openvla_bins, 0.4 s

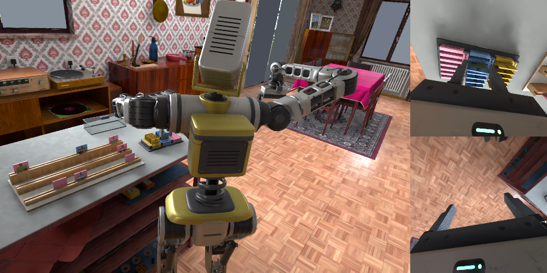R 307 -119 1242, -10 89 44, -98 -1 -21, 110. L -209 -12 1378, -17 91 39, -73 15 -67, 47. Base. Camera 684, 10 -89 -44

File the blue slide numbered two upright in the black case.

128 128 128 128 128 128 255 126 134 130 137 134 119 99 128 128 128
